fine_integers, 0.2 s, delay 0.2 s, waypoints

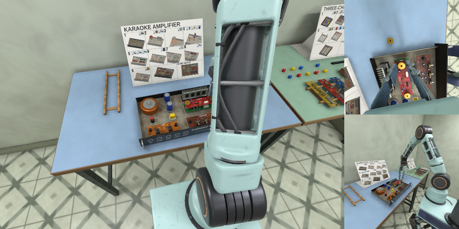R 459 -179 88, 0 0 -100, -99 -13 0, 30. Base. Camera -8 120 644, 58 -12 -81, -21 -98 0
45889,-17914,8804,-23536,20754,-3,2985,0,0,0

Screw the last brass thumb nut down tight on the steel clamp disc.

47026,-22239,9804,-25292,18572,-26,4082,-51,20,0
